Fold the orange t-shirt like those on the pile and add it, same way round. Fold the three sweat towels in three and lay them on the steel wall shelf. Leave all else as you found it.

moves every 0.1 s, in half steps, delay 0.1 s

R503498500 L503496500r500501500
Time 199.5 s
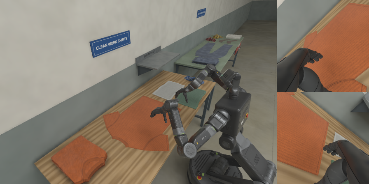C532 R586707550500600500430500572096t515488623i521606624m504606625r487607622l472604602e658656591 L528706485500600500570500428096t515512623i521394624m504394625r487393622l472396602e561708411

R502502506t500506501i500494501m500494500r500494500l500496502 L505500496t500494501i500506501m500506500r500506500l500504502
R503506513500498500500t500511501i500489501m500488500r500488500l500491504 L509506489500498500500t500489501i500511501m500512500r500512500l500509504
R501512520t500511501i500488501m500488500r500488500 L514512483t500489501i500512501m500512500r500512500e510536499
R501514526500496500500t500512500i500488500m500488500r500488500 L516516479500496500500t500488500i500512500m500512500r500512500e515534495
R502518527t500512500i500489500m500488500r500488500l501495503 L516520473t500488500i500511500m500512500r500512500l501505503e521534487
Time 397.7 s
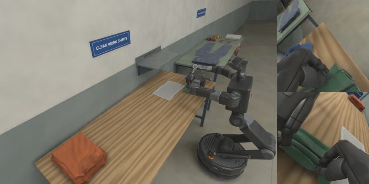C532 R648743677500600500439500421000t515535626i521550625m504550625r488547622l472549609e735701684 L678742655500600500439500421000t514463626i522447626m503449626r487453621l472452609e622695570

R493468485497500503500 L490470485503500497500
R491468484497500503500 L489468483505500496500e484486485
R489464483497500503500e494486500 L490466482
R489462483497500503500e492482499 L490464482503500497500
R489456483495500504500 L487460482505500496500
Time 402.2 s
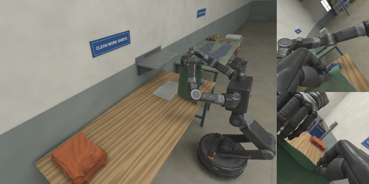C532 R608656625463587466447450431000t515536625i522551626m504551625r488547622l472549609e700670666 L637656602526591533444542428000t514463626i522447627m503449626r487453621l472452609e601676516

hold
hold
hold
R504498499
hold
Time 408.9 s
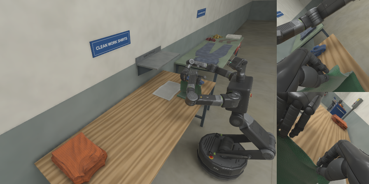C532 R618709642488598483440479423000t515536625i522551626m504550625r488547622l472549609e708691675 L646706617513598517440521423000t514463626i522447627m503449626r487452622l472452609e599690522

R476530465504500499500 L479530466495500504500
R477528467504500499500 L478528468495500504500
R478526468503500497500 L480528470
R481524472503500497500 L480524470496500501500
R481524472505500496500 L482524470494500502500
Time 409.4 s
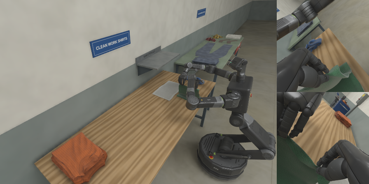C532 R612717633490599487440484422000t515536625i522551626m504550625r488547622l472549609e702692671 L639714608509599513440516422000t514463626i522447627m503449626r487452622l472452609e599694513

R484522475 L484522475495500504500
R485522476504500499500 L485522476
R486520480 L487520479497500503500
R487516482503500500500 L489516481497500503500
R489514483502500499500 L491514484497500503500
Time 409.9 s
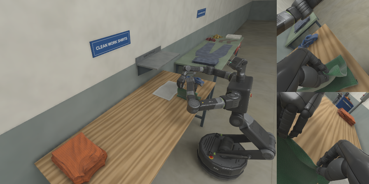C532 R606724626493599490439488421000t515536625i522551626m504550625r488547622l472549609e696693667 L634721601507599510439513422000t514463626i522447627m503449626r487452622l472452609e599697506

R491510487503500497500 L493512485497500503500
R496506493e494496492
Re499494498
L503498500
hold
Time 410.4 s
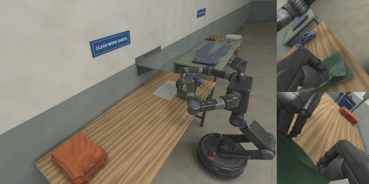C532 R604727623495600492439490421000t515536625i522551626m504550625r488547622l472549609e693693665 L631724598506599508439510422000t514463626i522447627m503449626r487452622l472452609e600698503

hold
hold
R503502500 L503502497498500501500
R503508500503500500500 L503510497
R503514500504500499500 L502514499497500503500
R503516500505500496500 L502516499495500504500r501501500
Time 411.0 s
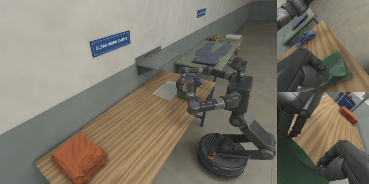C532 R604727624495600493439491421000t515536625i522551626m504550625r488547622l472549609e693693665 L631725598506600508439509422000t514463626i522447627m503449626r487452622l472452609e600698503

R503516500505500496500 L502518499495500504500e500496503
R503516500 L504520499497500503500
R504516505504500499500 L504520502495500504500
R508518509505500496500 L508520506495500504500
R513518515505500496500 L515520514495500504500
